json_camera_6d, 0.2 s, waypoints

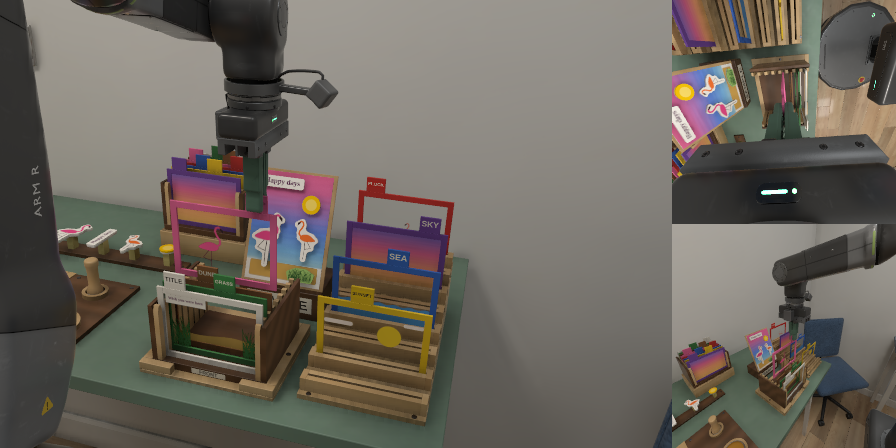R -100 -29 728, -4 92 40, -26 38 -89, 2. Camera 518, 4 -91 -40
{"arm": {"position": [-0.100, -0.029, 0.728], "rotation": [0.964, 0.139, -0.226, -0.263, 0.376, -0.889], "gripper": 0.002}}

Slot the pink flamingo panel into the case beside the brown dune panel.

{"arm": {"position": [-0.101, -0.020, 0.731], "rotation": [0.964, 0.139, -0.226, -0.262, 0.377, -0.888], "gripper": 0.000}}
